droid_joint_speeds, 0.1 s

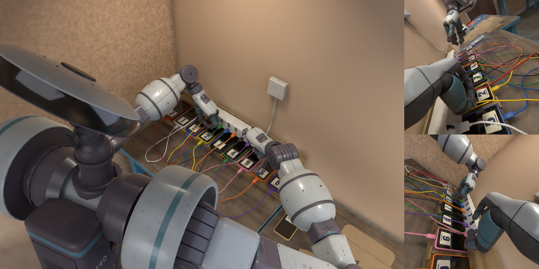R joints 31 53 -36 114 55 -33 -17, 651 -185 153, 44 15 -89, 53 75 39, 17, tips 24 31 134, 25 85 135, 9 54 93. L joints 55 14 -30 66 72 -94 -78, 734 52 98, -1 -7 -100, 24 97 -7, 0, tips 24 -46 133, 28 -65 135, 9 -54 86. Torso joints 554. Base. Camera -256 -379 1177, 62 29 -72, 41 -91 -1

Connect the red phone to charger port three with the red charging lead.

[0.00, 0.00, 0.00, 0.01, -0.01, 0.00, 0.01, 0.85, 0.000, 0.000, 0.000, 0.000, 0.000, 0.000, 0.000, 0.000, 0.000, 0.00, 0.00, 0.00, 0.01, 0.00, 0.00, 0.00, 1.00, 0.000, 0.000, 0.000, 0.000, 0.000, 0.000, 0.000, 0.000, 0.000, 0.000, 0.000, 0.000, 0.00]
